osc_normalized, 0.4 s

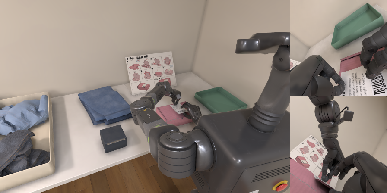R 517 -96 98, 87 9 -49, 48 10 87, 29, tips 15 23 124, 24 66 125, 6 66 125, -10 41 65, -21 39 59. L 612 -82 83, 8 -16 -98, -46 87 -18, 0, tips 15 -43 123, 18 -52 126, 6 -45 63, -10 -43 56, -22 -42 51. Base. Camera -246 400 791, 79 -24 -57, -26 -96 5

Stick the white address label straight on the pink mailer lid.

[-0.161, -0.019, 0.096, 0.000, 0.000, 0.000, 0.49, 0.002, 0.022, -0.001, 0.000, 0.000, 0.000, 0.000, 0.000, 0.000, 0.000, 0.000, 0.000, 0.000, 0.000, 0.000, 0.000, 0.000, 0.000, 0.000, 0.000, 0.000, 1.00, -0.001, 0.008, -0.005, 0.007, -0.007, 0.003, 0.000, 0.000, 0.000, 0.000, 0.000, 0.000, 0.000, 0.000, 0.000, 0.000, 0.000, 0.000]
